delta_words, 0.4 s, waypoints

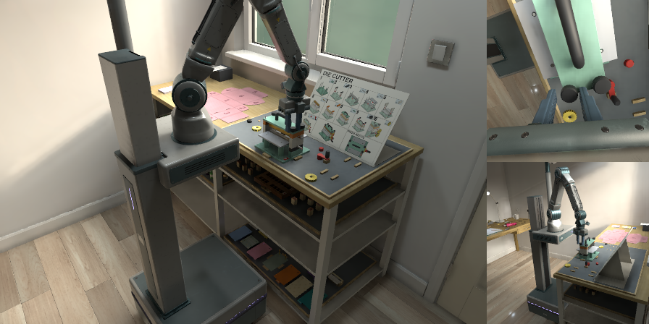R 181 583 1199, -1 100 -1, 90 1 44, 34. Base. Camera 738, -1 52 85, 100 2 0

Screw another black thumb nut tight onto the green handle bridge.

R right 1 tipaway 1 ccw 57 tipleft 1 B500500500
